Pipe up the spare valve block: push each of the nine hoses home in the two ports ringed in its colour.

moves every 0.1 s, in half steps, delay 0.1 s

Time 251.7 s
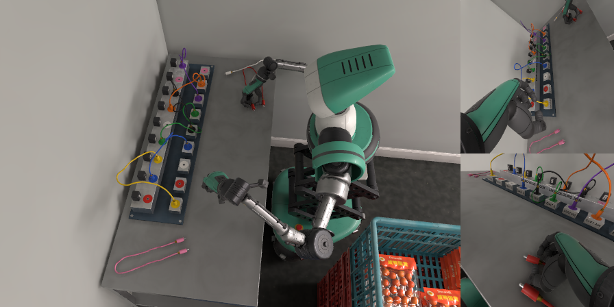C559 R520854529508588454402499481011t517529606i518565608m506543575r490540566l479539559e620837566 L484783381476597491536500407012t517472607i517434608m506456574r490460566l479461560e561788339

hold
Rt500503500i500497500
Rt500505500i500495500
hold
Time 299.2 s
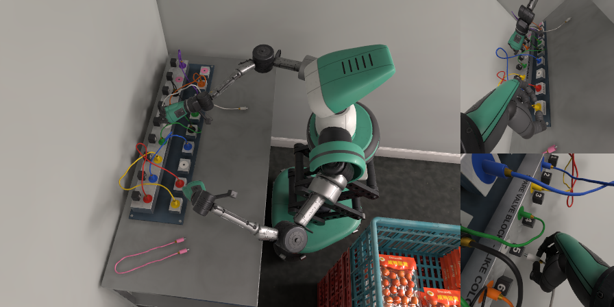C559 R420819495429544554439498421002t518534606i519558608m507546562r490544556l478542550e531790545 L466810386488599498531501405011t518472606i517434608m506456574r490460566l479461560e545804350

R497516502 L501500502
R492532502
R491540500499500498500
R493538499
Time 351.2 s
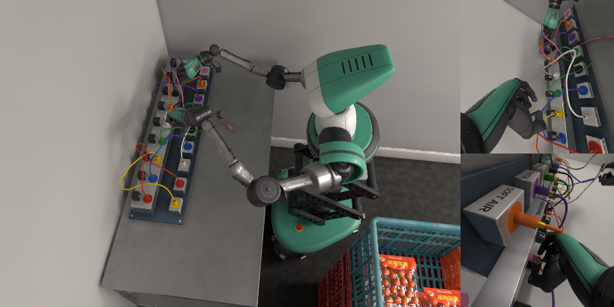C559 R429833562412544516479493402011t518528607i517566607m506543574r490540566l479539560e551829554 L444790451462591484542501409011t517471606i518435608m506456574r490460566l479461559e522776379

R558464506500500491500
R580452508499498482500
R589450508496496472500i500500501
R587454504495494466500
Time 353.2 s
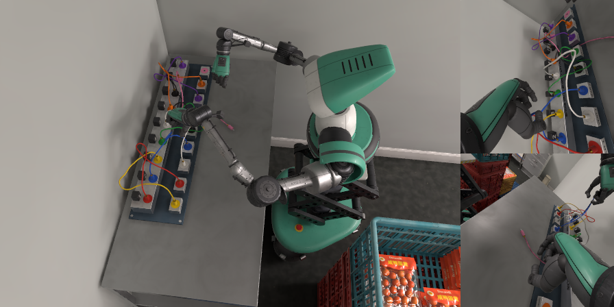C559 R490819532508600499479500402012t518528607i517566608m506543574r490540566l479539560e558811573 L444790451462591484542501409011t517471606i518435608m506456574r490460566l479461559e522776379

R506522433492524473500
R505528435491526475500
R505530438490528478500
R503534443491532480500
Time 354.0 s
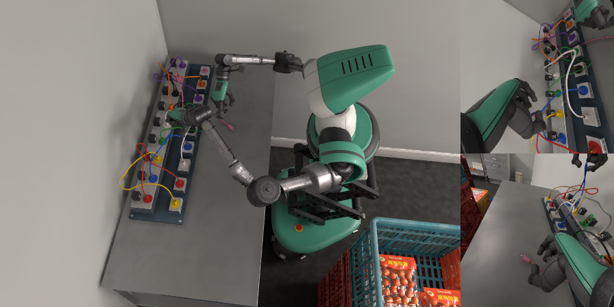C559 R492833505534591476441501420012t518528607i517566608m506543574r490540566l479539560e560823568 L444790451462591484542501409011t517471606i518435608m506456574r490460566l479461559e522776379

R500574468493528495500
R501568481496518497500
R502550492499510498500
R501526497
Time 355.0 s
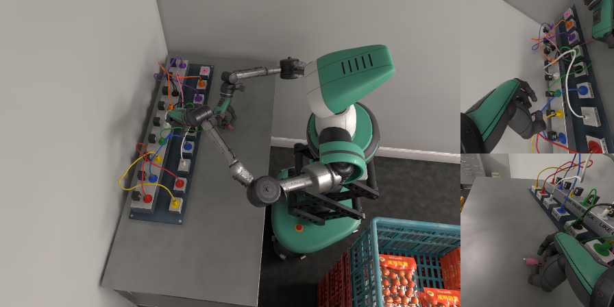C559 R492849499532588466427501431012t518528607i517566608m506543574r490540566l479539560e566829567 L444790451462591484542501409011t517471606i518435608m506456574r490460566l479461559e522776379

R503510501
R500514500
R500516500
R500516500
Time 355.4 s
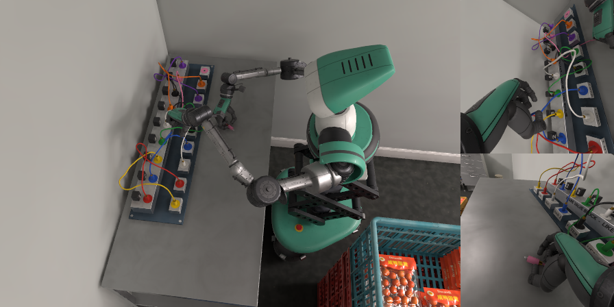C559 R492852499533588466429499430012t518528607i517566608m506543574r490540566l479539560e567830567 L444790451462591484542501409011t517471606i518435608m506456574r490460566l479461559e522776379

hold
hold
Rt500503500i500497500
Rt500505500i501495500
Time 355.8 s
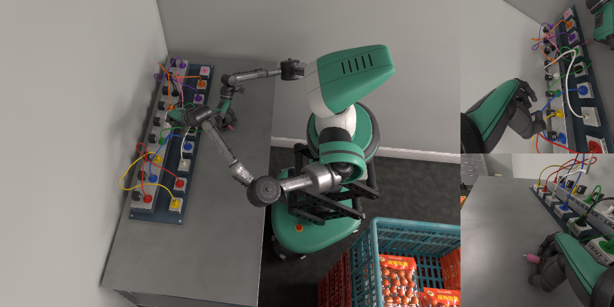C559 R492854499533588466429499430010t518529607i518565608m506543574r490540566l479539560e567831567 L444790451462591484542501409011t517471606i518435608m506456574r490460566l479461559e522776379

Ri501495500
Ri501495500
Rt500502500i500495500
Ri500495500
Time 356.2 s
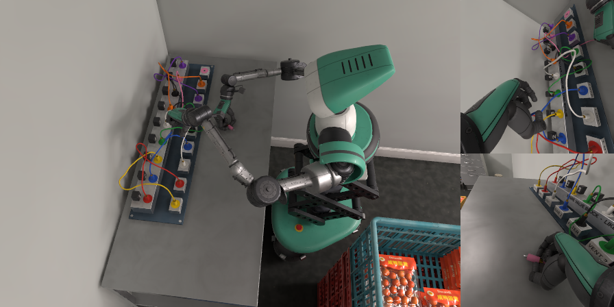C559 R492854499532588466429499430004t518533607i518560609m506543574r490540566l479539560e567831567 L444790451462591484542501409011t517471606i518435608m506456574r490460566l479461559e522776379

Rt501508495i502490494m500500499r500500498l500500499
Rt502519487i504482486m500500497r500500497l501500497
Rt504527480i506476479
R500494500t503526482i505477481m500500497r500500497
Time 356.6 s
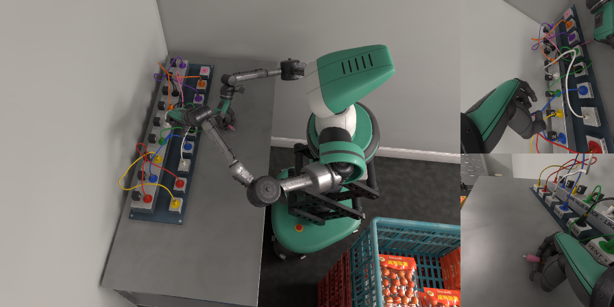C559 R492854499533588466429499430002t518534606i519558608m506543571r490540564l479539558e567831567 L444790451462591484542501409011t517471606i518435608m506456574r490460566l479461559e522776379

R500484500t504528481i506474480m500500497r500500497l501500498
R500470500t502524484i505477483m500500497l501500498
R502462499t502520488i505479486m500500497r500500497l500500498
R502474499t501515491i504483489m500500497r500500497l500500498
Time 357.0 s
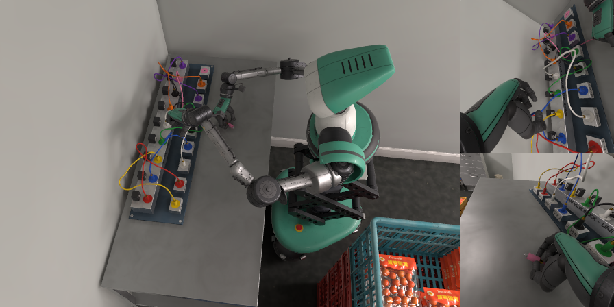C559 R492848499532588466429499430001t518535606i518558608m506543568r490540561l479539555e566829567 L444790451462591484542501409011t517471606i518435608m506456574r490460566l479461559e522776379

R501490502500498500500t501512493i503486491m500500497l500500498
R500498500m500500497r500501497l500501498
hold
Rm500501498l500501498
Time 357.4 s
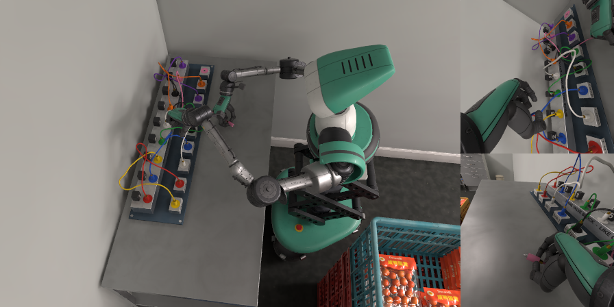C559 R493847499533588466429499429001t518534606i518558608m506544564r490541557l479541552e566829567 L444790451462591484542501409011t517471606i518435608m506456574r490460566l479461559e522776379

hold
Rr499501499l500501499
hold
R501494502
R501464502504498503500m500501499r500502499
R502430503507492508500
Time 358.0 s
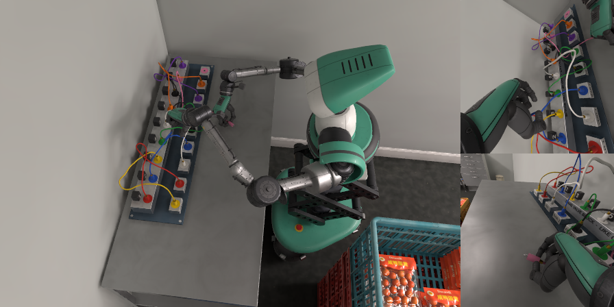C559 R493844499532589467430499429002t518534606i518558608m506544563r490542556l478541551e565828568 L444790451462591484542501409011t517471606i518435608m506456574r490460566l479461559e522776379

R505412504512484514500
R508408507517478518500t501514492i503485490
R509414509517476523500t501516491i504483489
R508424510518476524500t502519489i504481487
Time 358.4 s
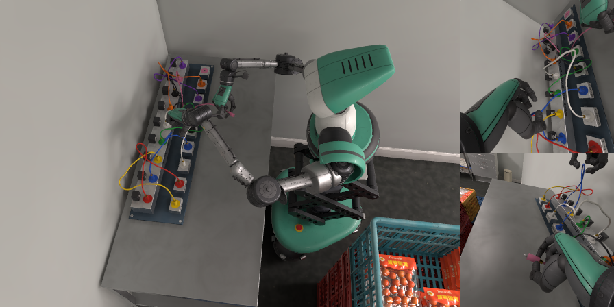C559 R494826501524595481441499420002t518534606i519558608m506545562r490543556l478542551e558820568 L444790451462591484542501409011t517471606i518435608m506456574r490460566l479461559e522776379

R507430512516476525500
R510432513515476526500
R510434515515476526500t501517490i504482488l500500499
R510432517515476526500t501512493i503486491
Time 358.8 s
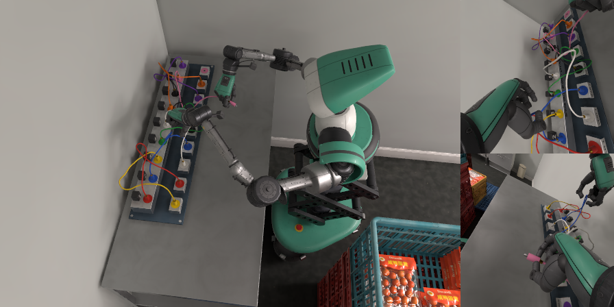C559 R495811504507600495456499410002t518534606i518558608m506545562r490543556l478542551e554814569 L444790451462591484542501409011t517471606i518435608m506456574r490460566l479461559e522776379

R508430523513476527500
R508426527511476528500
R507422537509476529500
R504422548508478530500
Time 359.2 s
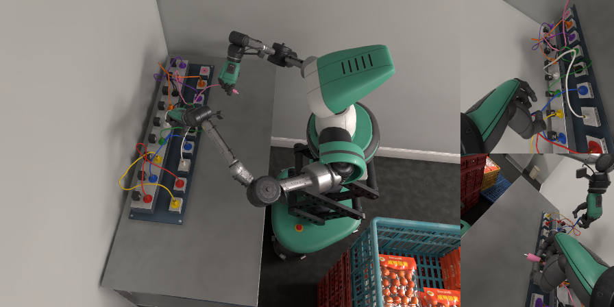C559 R496796511485599503473499404002t518534606i518558608m506545562r490544556l478542550e552806570 L444790451462591484542501409011t517471606i518435608m506456574r490460566l479461559e522776379

R495432565506480531500
R485448579507480533500
R474476590505482534500
R470500590504486532500
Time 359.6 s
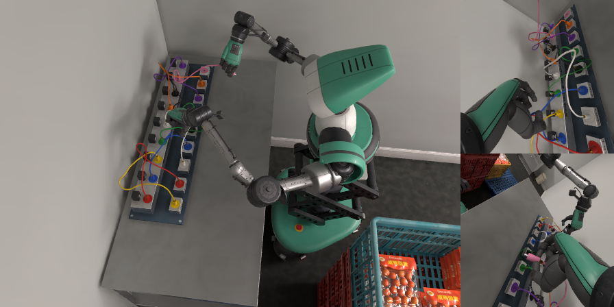C559 R492785527461592504487499401002t518534606i518558608m506545562r490544556l478542550e556803574 L444790451462591484542501409011t517471606i518435608m506456574r490460566l479461559e522776379

R477508558504492520500
R491502521
hold
hold
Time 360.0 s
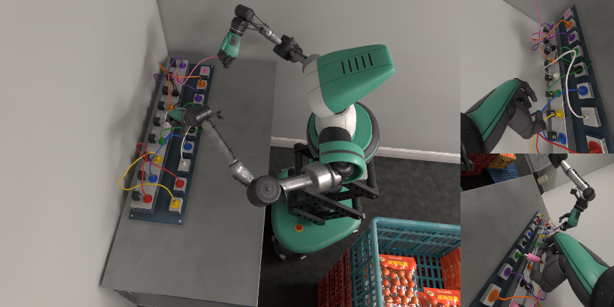C559 R488785534453588504491499400002t518534606i518558608m506545562r490544556l478542550e560804576 L444790451462591484542501409011t517471606i518435608m506456574r490460566l479461559e522776379

hold
hold
hold
hold
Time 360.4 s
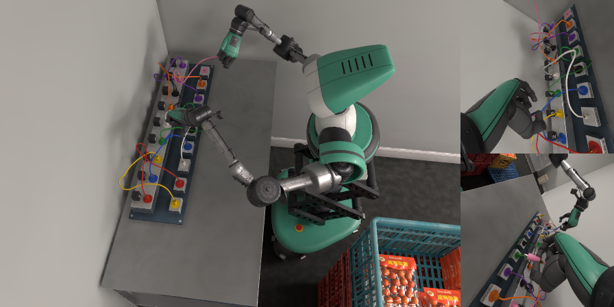C559 R488785534453588504491500400002t518534606i518558608m506545562r490544556l478542550e560804576 L444790451462591484542501409011t517471606i518435608m506456574r490460566l479461559e522776379

hold
hold
hold
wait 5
R484514536500496516500 L518506520498504501500
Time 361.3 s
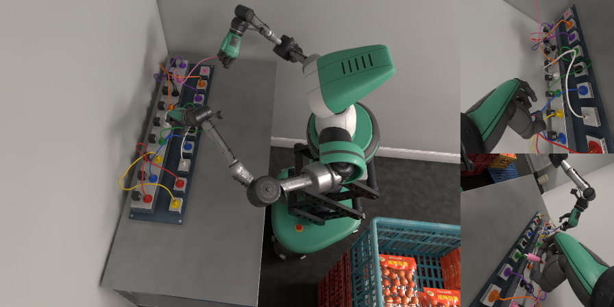C559 R488785534453588504491500400002t518534606i518558608m506545562r490544556l478542550e560804576 L444790451462591484542501409011t517471606i518435608m506456574r490460566l479461559e522776379

R467530573501492531500e554524523 L538516543499508503500
R460542593502492537500 L553524567499512503500
R457544592503496539500t500512494i503485490 L561526578500514504500
R456548586502504537500t500514493i503484489 L567532580499514503500
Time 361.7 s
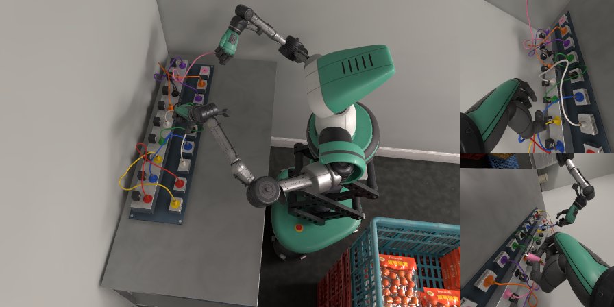C559 R481792549435576502496499400002t518534606i518558608m506545562r490544556l478542550e571811580 L452794461459590486536501407011t517471606i518435608m506456574r490460566l479461559e522777380

R453552581503510535500t501517491i504482487 L566532578499512503500
R454556578504518532500t502520488i504480484 L567530580499512503500e490500528
R457562574504524528500t502523486i504478482 L568530581499512503500e491496533
R457570567504528523500t503525484i506476480 L568528581500512504500
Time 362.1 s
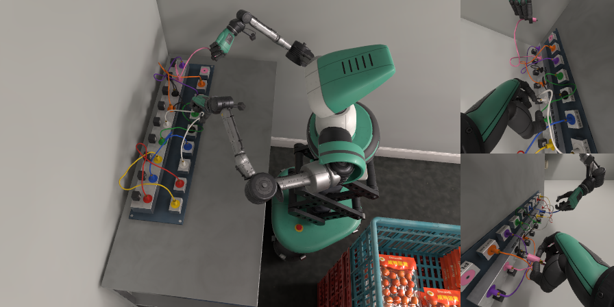C559 R469804569418556512484499401002t518534606i519557608m506545562r490544556l478542550e579820579 L468801481455589489526501403011t517471606i518435608m506456574r490460566l479461559e520778386

R460576559504530520500t503527481i506474477 L565530581500514504500
R464584547506528515500 L560528572499514503500
R469584535503522510500i507474477 L554526564499514503500
R477572520501514506500 L541518548499510503500
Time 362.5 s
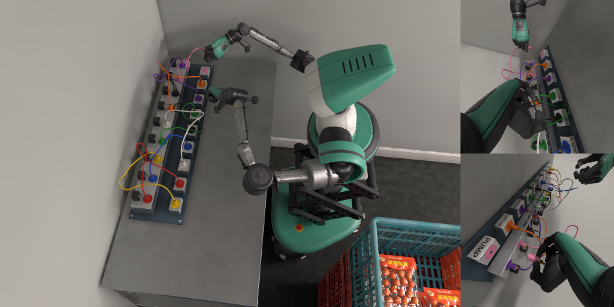C559 R461821581417546530466499406002t517535606i519558608m506545562r490544556l478542550e583829574 L480807497452587493516501401011t517471606i518435608m506456574r490460566l479461559e518780395

R486554508 L527512533499508503500
R494530501t504525483i507475478 L513504516
R499510498502502499500t503521487i505477482m500500499r500500499l500501500
Rt502517490i504481486m500501498r500501498l500501499
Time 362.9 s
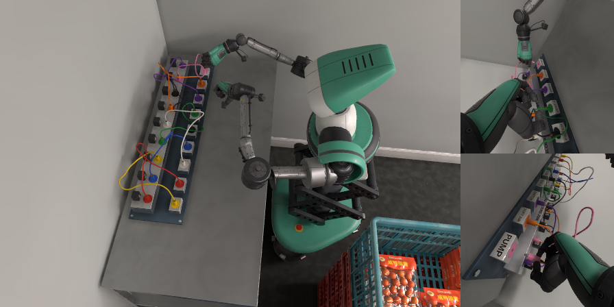C559 R459829582417545532463499407002t517535606i518558608m506545562r490544556l478542550e583832572 L484809502450587494513501401011t517471606i518435608m506456574r490460566l479461559e517780398

Rt501513493i503484489
Rt501511494i503485490m500500499
Rt501512494m500499501r500500501l501500501
R500496500
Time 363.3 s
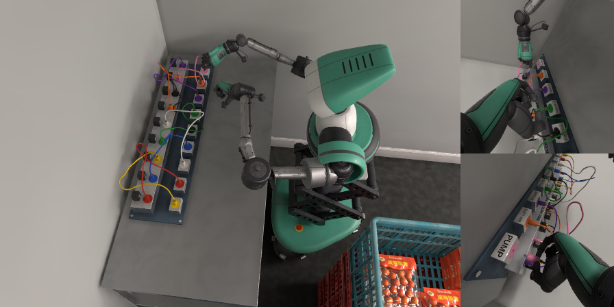C559 R459829582417545533463500407003t517534606i519557608m506546561r490544554l478542550e583832572 L484809502450587494513501401011t517471606i518435608m506456574r490460566l479461559e517780398

hold
hold
hold
hold
